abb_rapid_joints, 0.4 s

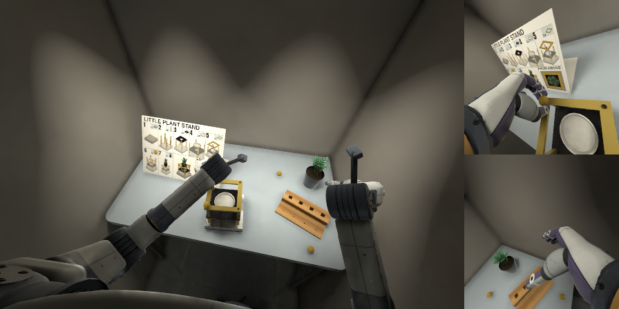R joints 6 13 -17 130 -32 -102 103, 498 -271 1160, 64 6 -76, 9 -100 0, 96, tips 15 -12 123, 21 106 124, 4 106 125, -13 107 122, -28 104 102. L joints 20 17 -36 99 -10 -94 70, 543 179 1008, 0 0 -100, -78 -62 0, 16, tips 16 -32 123, 24 -63 125, 6 -63 125, -10 -40 64, -21 -40 58. Torso joints 939. Base. Camera 127 14 1648, 65 13 -75, 19 -98 0
T_ROB_R: MoveAbsJ [5.6,12.6,-16.9,129.6,-32.3,-101.8,102.7], vmax, fine, tool0;
T_ROB_R: g_MoveTo 96.0;
T_ROB_R: Set_thumb [15.0,-12.1,123.1];
T_ROB_R: Set_index [21.1,105.7,124.2];
T_ROB_R: Set_middle [4.0,106.3,125.3];
T_ROB_R: Set_ring [-12.5,106.7,121.6];
T_ROB_R: Set_little [-28.1,104.4,102.2];
T_ROB_L: MoveAbsJ [20.4,16.9,-35.8,98.9,-10.0,-94.4,70.4], vmax, fine, tool0;
T_ROB_L: g_MoveTo 16.5;
T_ROB_L: Set_thumb [16.4,-31.5,123.4];
T_ROB_L: Set_index [24.1,-63.1,125.0];
T_ROB_L: Set_middle [5.9,-63.0,124.6];
T_ROB_L: Set_ring [-9.8,-40.5,63.9];
T_ROB_L: Set_little [-21.0,-39.6,57.7];
Set_torso [938.7];
Set_base [0.0,0.0,0.0];

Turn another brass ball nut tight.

T_ROB_R: MoveAbsJ [5.6,12.7,-16.8,129.6,-32.2,-101.7,102.7], vmax, fine, tool0;
T_ROB_R: Set_thumb [14.9,-12.0,123.1];
T_ROB_R: Set_index [21.1,105.6,124.3];
T_ROB_R: Set_ring [-12.6,106.7,121.6];
T_ROB_L: MoveAbsJ [21.5,34.7,-39.6,103.7,20.1,-65.9,34.5], vmax, fine, tool0;
T_ROB_L: g_MoveTo 0.8;
T_ROB_L: Set_thumb [16.6,-50.1,117.3];
T_ROB_L: Set_index [22.3,-52.9,121.8];
T_ROB_L: Set_middle [6.1,-52.9,121.4];
T_ROB_L: Set_ring [-9.7,-40.4,59.4];
T_ROB_L: Set_little [-20.8,-39.6,54.3];
Set_base [-0.1,0.0,0.0];
